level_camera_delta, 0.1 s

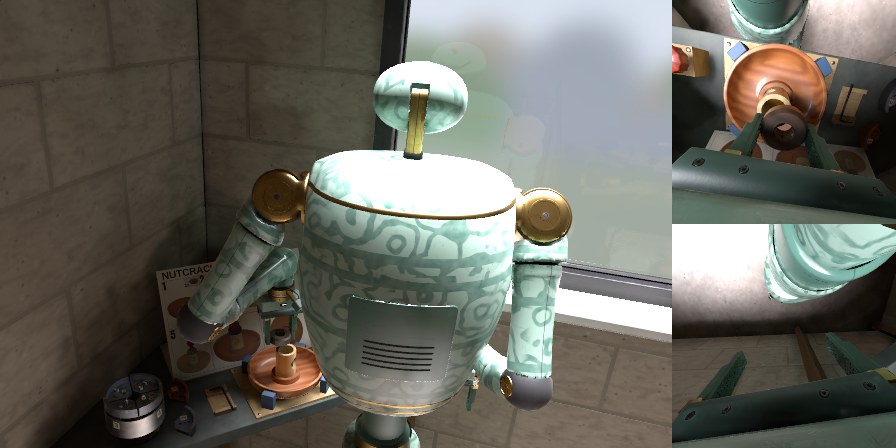R 326 915 1092, -1 100 0, -99 -1 11, 110. L -104 808 1188, 0 100 -5, -91 -2 -41, 56. Base. Camera 953, 2 38 93, 100 -5 0

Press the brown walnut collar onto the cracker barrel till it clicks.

R500500500 L516507504501502499485 B500500500
